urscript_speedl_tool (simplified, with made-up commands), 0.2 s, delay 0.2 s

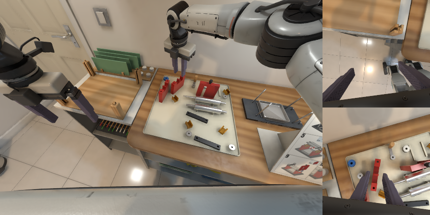R 98 361 511, 16 97 20, 76 0 -65, 36. L -294 322 201, 0 100 0, 100 0 2, 128. Base. Camera 491, 0 80 61, 100 0 0

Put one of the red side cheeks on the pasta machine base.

right: speedl(in_tool([-0.002, -0.001, 0.004, 0.00, 0.00, 0.00]), a=5)
right: rq_move(183)
left: speedl(in_tool([0.000, 0.000, 0.000, 0.00, 0.00, 0.00]), a=5)
left: rq_move(0)
set_base([0.000, 0.000, 0.00])
